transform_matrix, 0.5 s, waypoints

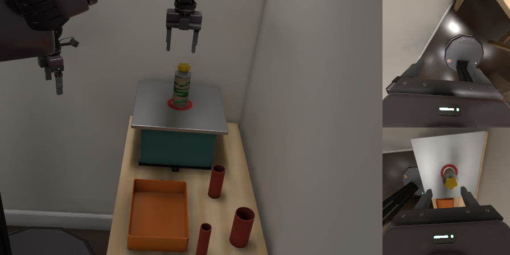R 561 -38 403, 0 0 -100, 85 -52 0, 72. L 221 255 192, 0 0 -100, 0 -100 0, 110. Base. Camera -173 -1101 939, 51 66 -55, 83 -55 11
right matrix: 0.519 0.855 -0.001 0.561 0.855 -0.519 -0.001 -0.038 -0.001 -0.001 -1.000 0.403; gripper: 0.072
left matrix: 1.000 0.000 -0.002 0.221 0.000 -1.000 -0.001 0.255 -0.002 0.001 -1.000 0.192; gripper: 0.110
base: 0.000 0.000 0.000

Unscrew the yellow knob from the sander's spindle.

right matrix: 0.852 0.524 -0.001 0.585 0.524 -0.852 0.006 -0.045 0.002 -0.006 -1.000 0.398
left matrix: 1.000 0.000 -0.001 0.221 0.000 -1.000 -0.001 0.255 -0.001 0.001 -1.000 0.192
